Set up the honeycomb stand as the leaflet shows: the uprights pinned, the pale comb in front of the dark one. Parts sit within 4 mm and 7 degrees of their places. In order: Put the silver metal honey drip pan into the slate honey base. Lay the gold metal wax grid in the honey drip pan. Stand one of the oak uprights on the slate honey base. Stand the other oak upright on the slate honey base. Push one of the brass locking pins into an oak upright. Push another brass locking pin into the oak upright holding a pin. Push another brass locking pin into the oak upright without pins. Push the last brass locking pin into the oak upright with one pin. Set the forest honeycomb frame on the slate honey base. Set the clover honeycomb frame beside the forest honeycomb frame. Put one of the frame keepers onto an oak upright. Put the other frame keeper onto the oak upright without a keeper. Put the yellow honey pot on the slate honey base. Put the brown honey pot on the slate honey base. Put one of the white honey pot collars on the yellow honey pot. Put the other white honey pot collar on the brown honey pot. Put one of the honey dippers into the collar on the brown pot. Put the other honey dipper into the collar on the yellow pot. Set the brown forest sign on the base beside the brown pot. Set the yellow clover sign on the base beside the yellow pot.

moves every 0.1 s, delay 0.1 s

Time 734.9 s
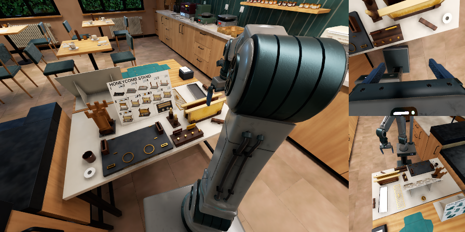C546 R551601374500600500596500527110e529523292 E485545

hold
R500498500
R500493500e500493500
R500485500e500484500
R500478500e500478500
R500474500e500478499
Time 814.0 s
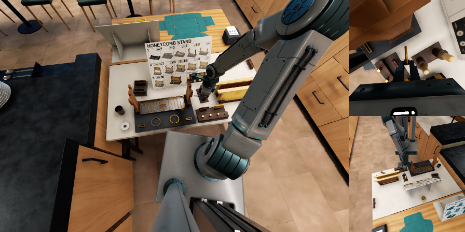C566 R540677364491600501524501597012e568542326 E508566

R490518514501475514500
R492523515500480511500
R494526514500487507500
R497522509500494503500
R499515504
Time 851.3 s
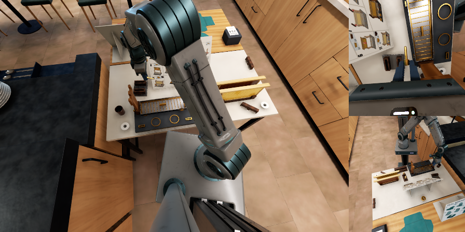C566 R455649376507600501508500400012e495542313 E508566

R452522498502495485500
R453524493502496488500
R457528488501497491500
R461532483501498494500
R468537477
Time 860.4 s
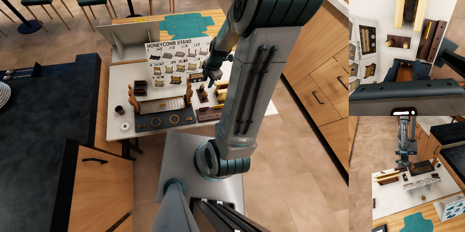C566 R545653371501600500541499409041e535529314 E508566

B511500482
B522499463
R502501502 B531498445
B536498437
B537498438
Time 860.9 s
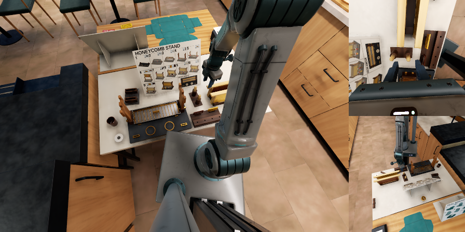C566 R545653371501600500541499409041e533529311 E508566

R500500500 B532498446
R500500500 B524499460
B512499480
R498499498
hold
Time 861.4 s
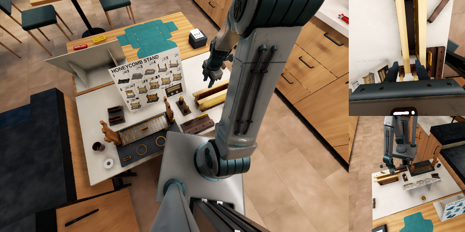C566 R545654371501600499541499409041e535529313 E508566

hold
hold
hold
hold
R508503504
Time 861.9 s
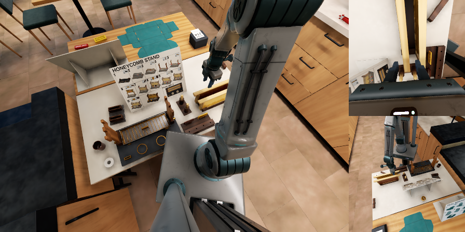C566 R544654371501600500541499409041e535529314 E508566

R517506508
R525509512
R529510514
R530513515
R529515515501500501500
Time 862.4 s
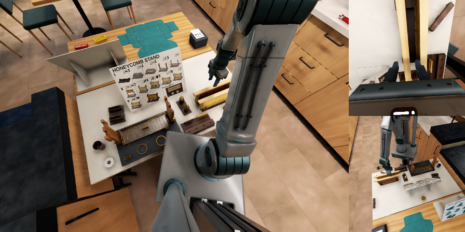C566 R555657377501600500541499409041e539532320 E508566

R526518513
R523520511
R514521507
R507521503
R502519500
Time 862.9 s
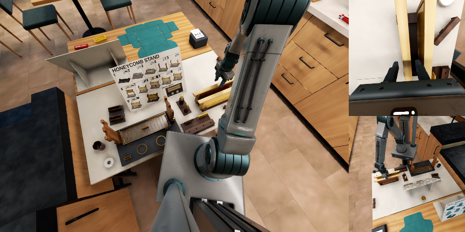C566 R566666382500600500541500409041e546540329 E508566

R501517500
R500514500
R500509500
R500504500
R500501500
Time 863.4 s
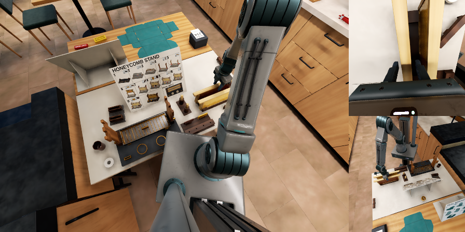C566 R566675382500600500541500409041e548545334 E508566

hold
R500500500500500500473
hold
hold
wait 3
R500493500
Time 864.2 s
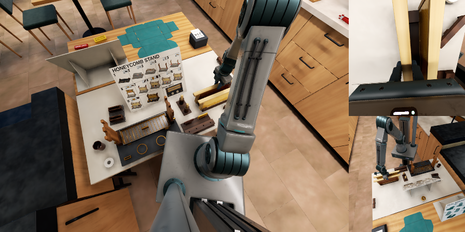C566 R566675382500600500541500409024e548545334 E508566

R500486500
R500479500
R499475499
R495473499500499500500
R489472497500498500500
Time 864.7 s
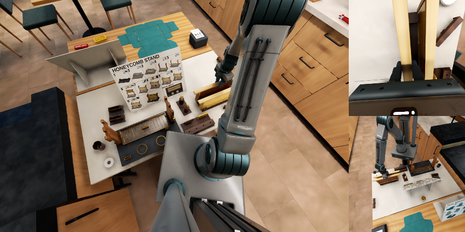C566 R566668382500600500541500409024e547541330 E508566

R478467494500494500500
R469462491500489500500
R462461489500482500500
R461463488500476500500
R462466489500472500500
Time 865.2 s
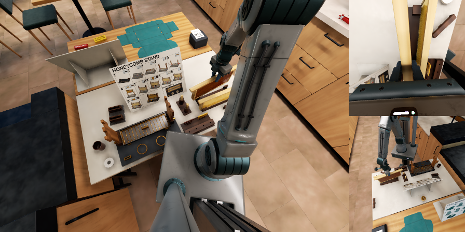C566 R554652378500600500555500417024e540531317 E508566

R464469489500471500500
R464472488500470500500
R464473487500470500500
R464474486500470500500
R464475486500470500500
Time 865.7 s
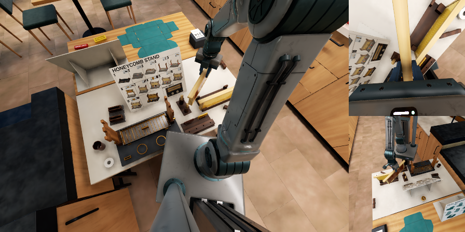C566 R535636372501600500590499457024e537524303 E508566

R463476486500471501500
R463476485500471501500
R463477484500470500500
R463478484500470500500
R462479483500471500500
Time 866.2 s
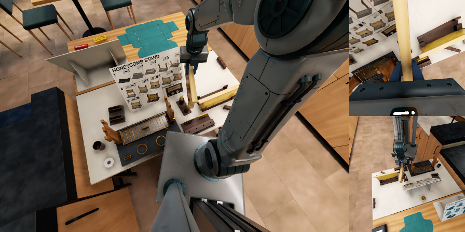C566 R517626365500600500600500505024e535520292 E508566

R462480482500471500500
R463481480501470500500
R463482480500470501500
R463483479500471501500
R462484479500471500500
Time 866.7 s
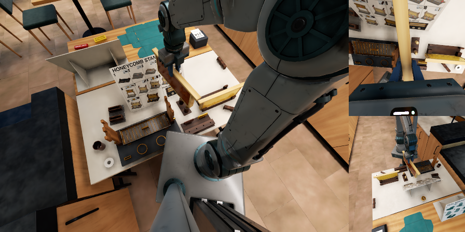C566 R496615355500600500579500562024e533518285 E508566

R463485477500470500500
R463485477500470500500
R464487476500470500500
R463490475500471501500
R463493474500471501500
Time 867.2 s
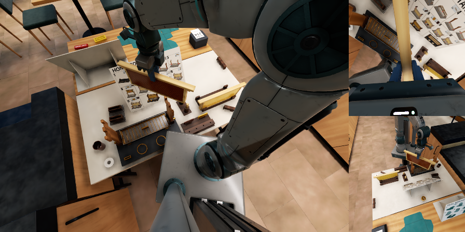C566 R476608343501600500534500594024e531518282 E508566

R464497473500470500500
R464505473500470500500
R465515473500471501500
R471528476500475501500
R479539480500479500500
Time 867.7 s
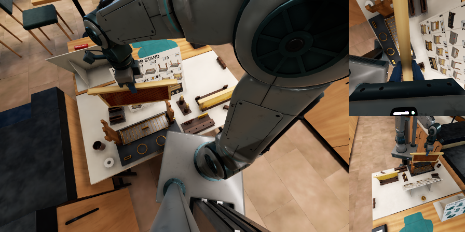C566 R458609330500600500485500599024e526519285 E508566

R488546487500486500500
R495546493499492500500
R500538497
R502530500
R502523500
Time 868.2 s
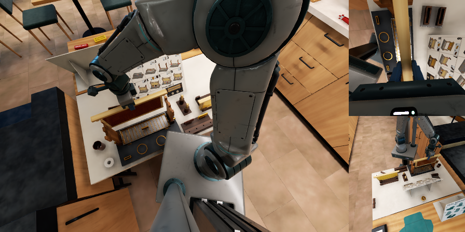C566 R450633322500600500457500590024e517524295 E508566

R502519500500500500500
R501514500
R501510500
R501505500
hold
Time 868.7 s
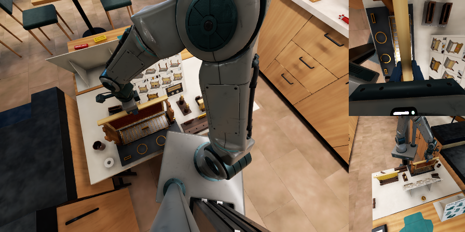C566 R451644323500600500457500590024e513527300 E508566

hold
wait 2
R501499500
R501500501500501499500
R501500501
R500499501
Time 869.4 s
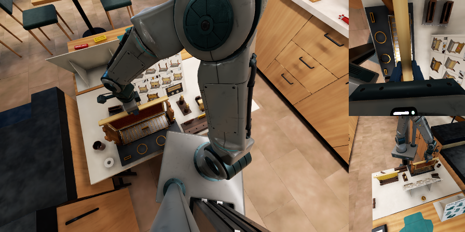C566 R451645323500600500458500591024e512527301 E508566

hold
hold
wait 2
R501498499
R502499499
R501501499
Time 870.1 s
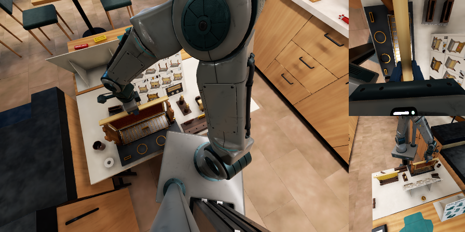C566 R451645323501600500458501591024e512527301 E508566

R501502500
R500503500
R500504500
R500504499
R501503499
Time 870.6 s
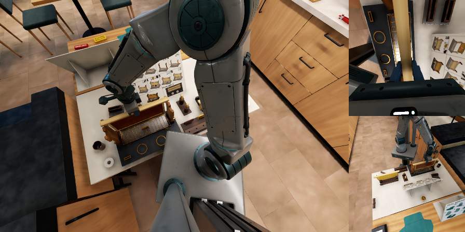C566 R451648323501600500458501591024e511528302 E508566

R501503500
R501504500
R501505500
R501505500
R501504500501500499500
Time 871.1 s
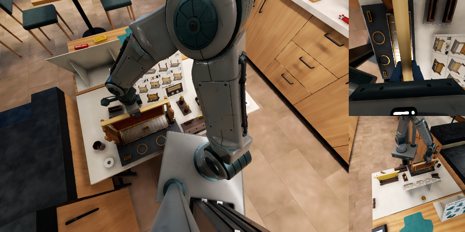C566 R451651323500600500458501591023e510529303 E508566

R500503500
R500503499
R500503500
R500503499
hold
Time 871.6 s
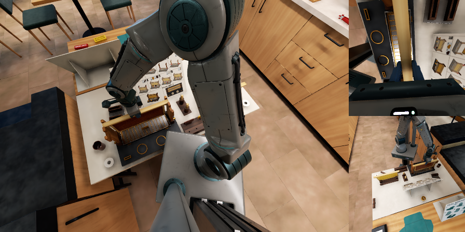C566 R451654323502600501458500591024e507530304 E508566

hold
R500498500 B500500500
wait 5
R500500500500500501510
hold
R501500499499500501500
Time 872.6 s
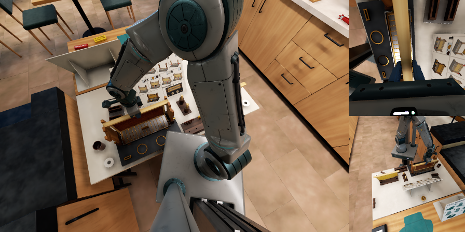C566 R451654323501600501458500591034e507531305 E508566

hold
hold
R500500500
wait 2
R500490500
R501481500
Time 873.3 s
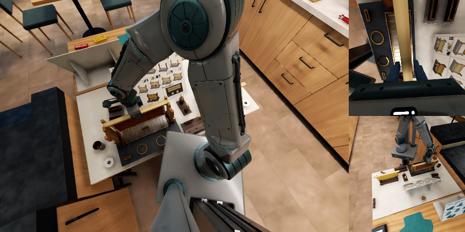C566 R451654323500600500458500591034e508531305 E508566

R509477503
R519478508
R533482516
R545486521501500498508
R552489523502500496500
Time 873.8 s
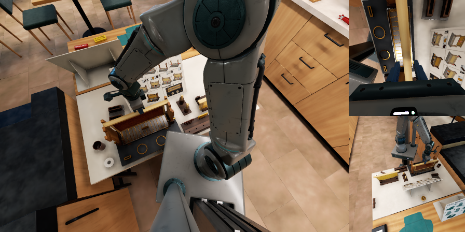C566 R459644327500600500458500591034e517525300 E508566

R554489523503500493500
R555490523504500491500
R556492522504500490500
R556496521505500489500
R557500521505500489500
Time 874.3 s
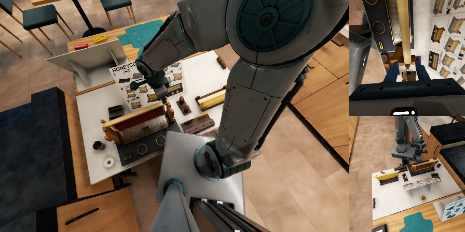C566 R487639339512599505458500591042e527521292 E508566

R557504521505500489500
R557507521505500490500
R556509520504500492500
R554510519503500494500
R554512519
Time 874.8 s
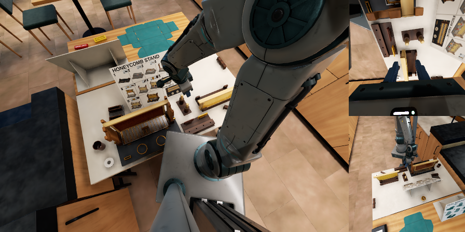C566 R516641349528595513458500591042e532520292 E508566

R553513520
R554513520
R553512519
R553512519
R553512520
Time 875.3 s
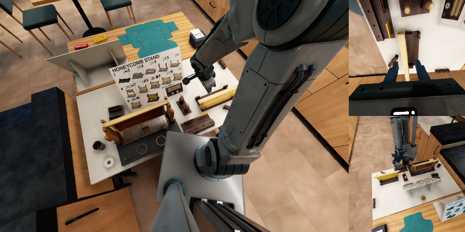C566 R541647358531594514458500591042e538522299 E508566

R553511521
R553510520
R553509520
R551508519
R544505517
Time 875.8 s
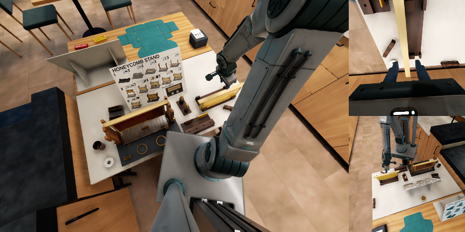C566 R572653370531594514458500591042e548527310 E508566

R536503514
R523502508
R513502504
hold
hold
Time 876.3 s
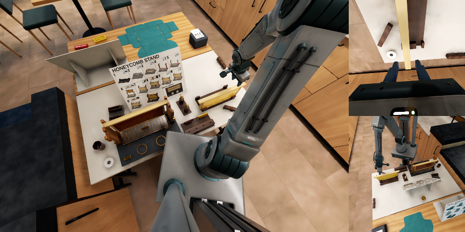C566 R588655376531594514458500591042e556531315 E508566

hold
hold
R492502497
R484506493
R476510489
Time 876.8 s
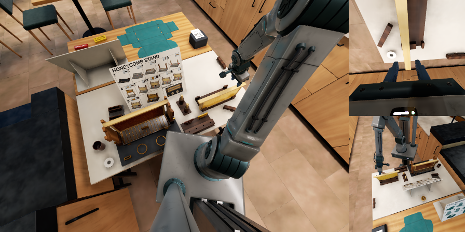C566 R586656375531594514458500591042e556531315 E508566

R472513487
R474517488
R478521490
R487523494
R494521497
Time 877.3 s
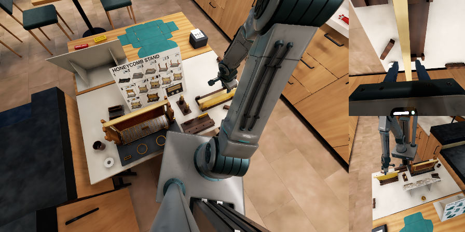C566 R574665369531594514458500591042e547532319 E508566

R499519499
R500518500
R500514500
R500509500
hold
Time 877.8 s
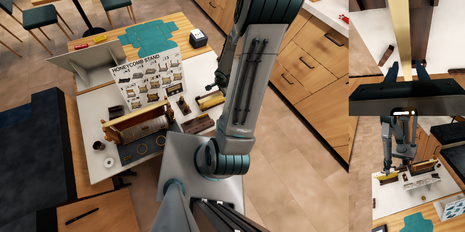C566 R573674369531594514458500591042e541538327 E508566

R500501500
hold
R500500500500500500473
hold
hold
hold
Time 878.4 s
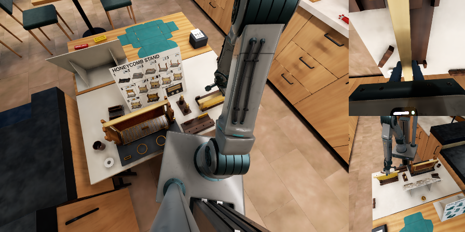C566 R573674369531594514458500591023e540539328 E508566

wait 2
R500493500
R500486500
R501479500
R499475500
R494473502
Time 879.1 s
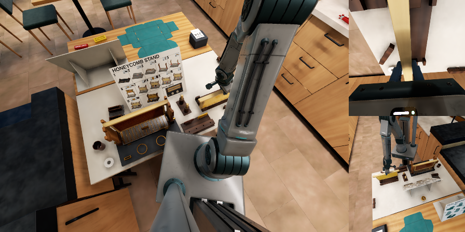C566 R573669369531594514458500591024e544536324 E508566

R487472504
R475469507
R464465510
R457463510
R455464509
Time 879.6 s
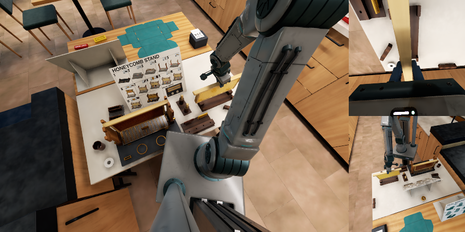C566 R561653372531594514459500591024e544528312 E508566

R453466507
R452468505
R451470501
R450471498
R450472493
